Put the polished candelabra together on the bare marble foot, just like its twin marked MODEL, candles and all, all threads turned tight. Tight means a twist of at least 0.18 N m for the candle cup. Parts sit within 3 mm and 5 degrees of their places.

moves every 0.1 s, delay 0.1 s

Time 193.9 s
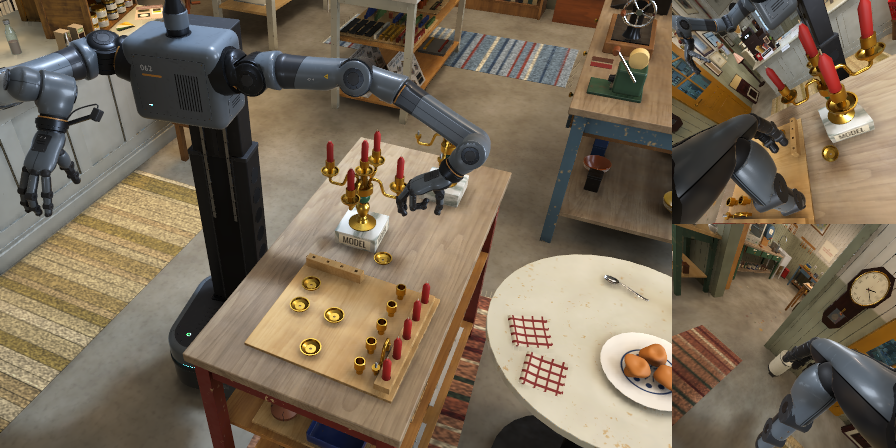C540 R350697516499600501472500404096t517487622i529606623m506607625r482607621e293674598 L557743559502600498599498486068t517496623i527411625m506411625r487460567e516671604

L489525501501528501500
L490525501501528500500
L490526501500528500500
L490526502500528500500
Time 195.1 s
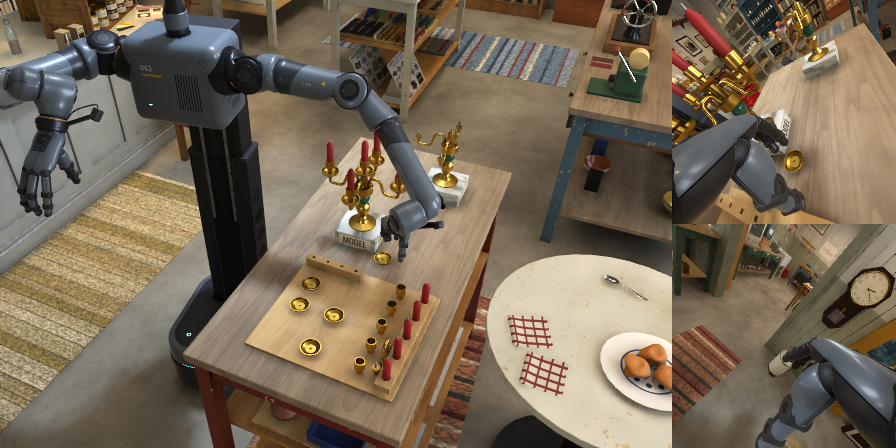C540 R350697516499600501472500404096t517487622i529606623m506607625r482607621e293674598 L544777561501600501512501401068t517496623i527411625m506411625r487460567e513678596

L493523501500516500500
L495518501500509500500
L497512500500504500500
L499506501
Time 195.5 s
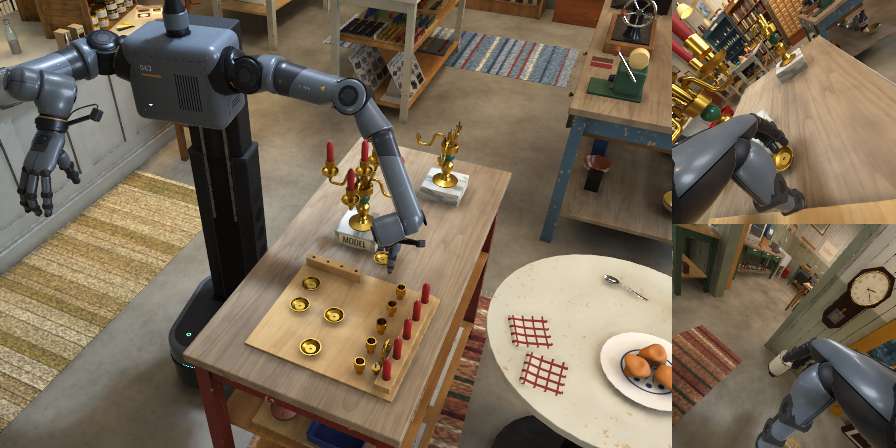C540 R350697516499600501472500404096t517487622i529606623m506607625r482607621e293674598 L541787561501600501487501401068t517496623i527411625m506411625r487460567e513681595

L500502500
hold
hold
hold
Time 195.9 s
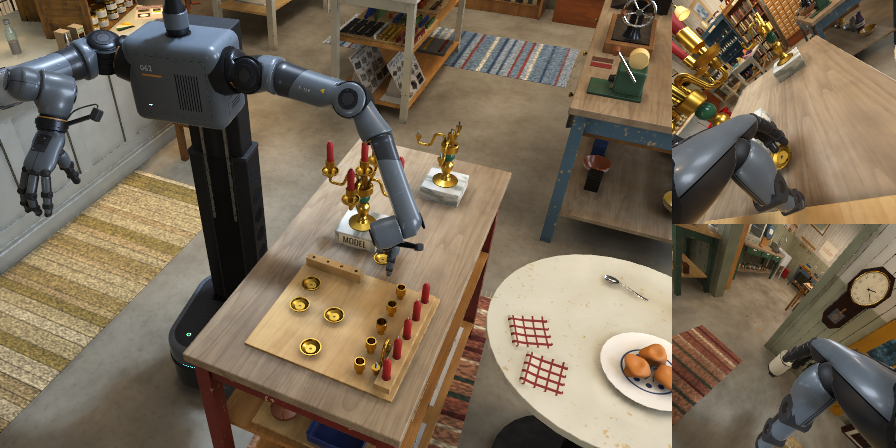C540 R350697516499600501472500404096t517487622i529606623m506607625r482607621e293674598 L540789562501600501486501401068t517496623i527411625m506411625r487460567e512682595

L498500508
L496502516
L495504523
L494507526499499499500
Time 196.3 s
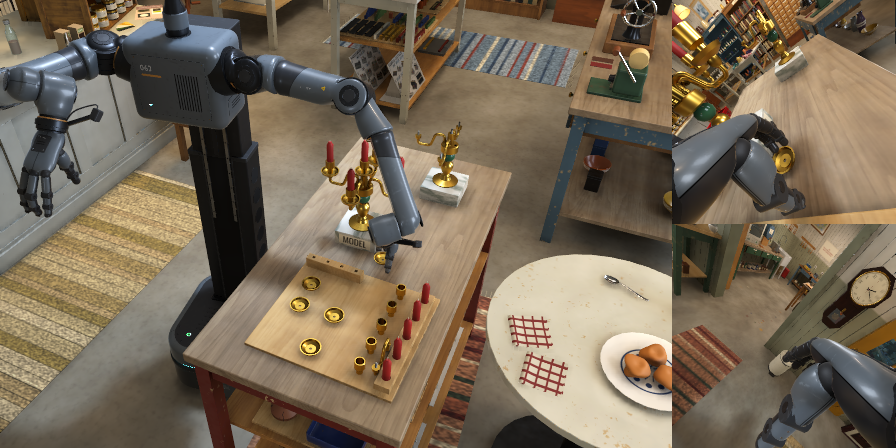C540 R350697516499600501472500404096t517487622i529606623m506607625r482607621e293674598 L539790566501600501486501401068t517496623i527411625m506411625r487460567e513680596

L495512521
L497516513
L499515507
L500511502
